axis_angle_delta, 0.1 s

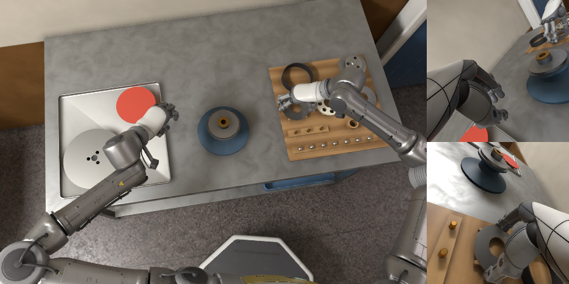R 684 -61 24, 0 1 -100, 12 99 1, 84, tips 11 3 134, 25 105 137, 7 102 136, -11 44 69. L 571 359 114, 31 -16 -94, -84 43 -34, 22, tips 15 -32 134, 25 -70 136, 6 -69 136, -11 -70 131. Base. Camera 198 177 1138, 29 4 -95, 7 -100 -2

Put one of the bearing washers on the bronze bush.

right position: 0.0 0.1 0.1; gripper: 6.9; thumb: 0.0 2.5 0.0; index: 0.0 -0.7 0.2; middle: 0.0 -1.4 -0.1; ring: 0.0 0.0 -0.3
left position: 0.0 0.0 0.0; thumb: 0.0 0.0 0.0; index: 0.0 0.1 0.0; middle: 0.0 0.0 0.0; ring: 0.0 0.0 0.0
base: 0.0 0.0 0.0
